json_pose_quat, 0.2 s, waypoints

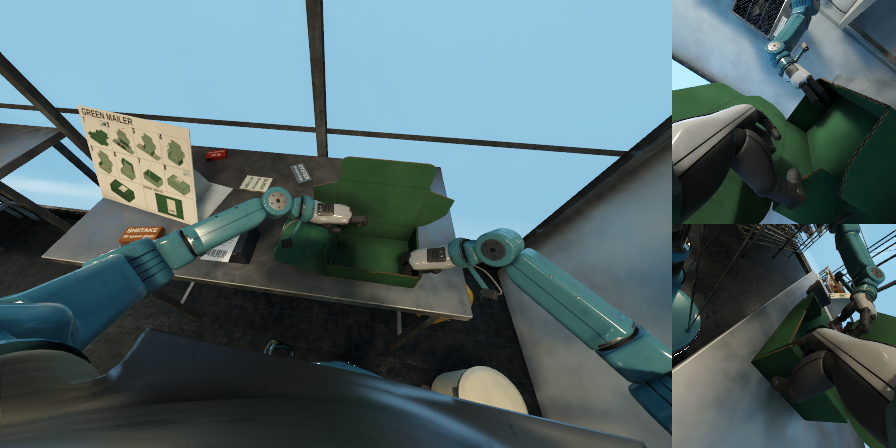R 414 -149 29, 21 1 -98, -4 100 0, 7, tips 17 40 122, 25 62 124, 3 62 127. L 479 42 86, 29 -42 -86, -9 88 -46, 34, tips 16 -12 108, 16 -78 108, 7 -43 74. Base. Head 11 53. Camera 109 14 596, 59 11 -80, 19 -98 0
{"right": {"position": [0.414, -0.149, 0.029], "rotation": [0.107, -0.020, 0.994, 0.003], "gripper": 0.007, "thumb": [0.017, 0.040, 0.122], "index": [0.025, 0.062, 0.124], "middle": [0.003, 0.062, 0.127]}, "left": {"position": [0.479, 0.042, 0.086], "rotation": [0.132, -0.077, 0.961, -0.229], "gripper": 0.034, "thumb": [0.016, -0.012, 0.108], "index": [0.016, -0.078, 0.108], "middle": [0.007, -0.043, 0.074]}, "base": [0.000, 0.000, 0.000], "head": [0.191, 0.927]}

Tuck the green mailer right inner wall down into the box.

{"right": {"position": [0.414, -0.150, 0.035], "rotation": [0.105, -0.021, 0.994, 0.001], "gripper": 0.009, "thumb": [0.016, 0.039, 0.122], "index": [0.024, 0.062, 0.124], "middle": [0.003, 0.062, 0.126]}, "left": {"position": [0.480, 0.042, 0.076], "rotation": [0.131, -0.076, 0.960, -0.235], "gripper": 0.037, "thumb": [0.017, -0.007, 0.106], "index": [0.016, -0.077, 0.108], "middle": [0.007, -0.044, 0.074]}}
